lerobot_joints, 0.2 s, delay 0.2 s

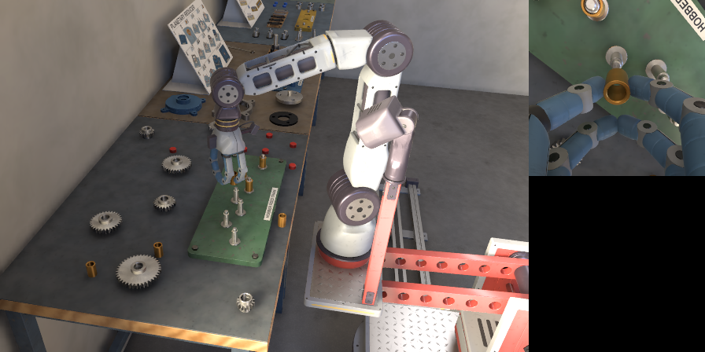R joints -18 -8 117 0 71 -116, 652 109 102, 0 0 -100, -70 72 0, 15, tips 18 -15 147, 18 16 146, -18 6 143, -18 -6 143. Torso joints 185. Base. Camera 403 1161 826, 12 -82 -55, -99 -17 3
{"j1.pos": -18.0, "j2.pos": -7.7, "j3.pos": 117.1, "j4.pos": 0.1, "j5.pos": 70.6, "j6.pos": -116.3, "grip.pos": 12, "thumb_x.pos": 18.4, "thumb_y.pos": -14.9, "thumb_z.pos": 146.5, "index_x.pos": 18.4, "index_y.pos": 16.0, "index_z.pos": 146.2, "middle_x.pos": -18.4, "middle_y.pos": 5.8, "middle_z.pos": 143.1, "ring_x.pos": -18.4, "ring_y.pos": -5.8, "ring_z.pos": 143.1, "t1.pos": 184.7, "forward.pos": 0.0, "left.pos": 0.0, "turn_left.pos": 0.0}

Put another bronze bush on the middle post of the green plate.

{"j1.pos": -17.5, "j2.pos": -8.1, "j3.pos": 120.2, "j4.pos": 0.0, "j5.pos": 67.7, "j6.pos": -116.8, "grip.pos": 0, "thumb_x.pos": 18.4, "thumb_y.pos": -1.3, "thumb_z.pos": 141.1, "index_x.pos": 18.4, "index_y.pos": -4.0, "index_z.pos": 138.1, "middle_x.pos": -18.4, "middle_y.pos": -2.8, "middle_z.pos": 139.3, "ring_x.pos": -18.4, "ring_y.pos": 2.8, "ring_z.pos": 139.2, "t1.pos": 184.7, "forward.pos": 0.0, "left.pos": 0.3, "turn_left.pos": 0.0}
